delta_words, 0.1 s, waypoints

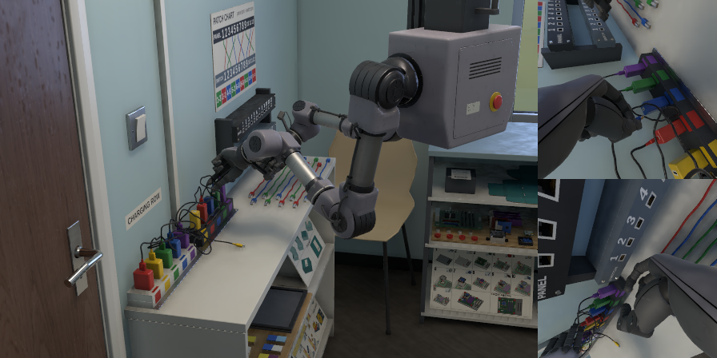R -51 654 1968, -53 8 -84, -47 80 38, 9, tips 16 29 108, 22 63 109, 5 44 74, -11 40 66, -27 38 59. L -176 643 1755, -79 61 -11, 5 -12 -99, 0, tips 25 -37 124, 21 -51 119, 5 -52 124, -11 -32 67, -26 -32 61. Base. Camera 785, -1 34 94, 100 3 0

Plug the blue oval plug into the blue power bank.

R up 1 away 1 open 1t500500500i500500500m500500500r500500499l500500499 L left 1 down 21 away 5 tipaway 0t502463480i498519488r500500500l500499500
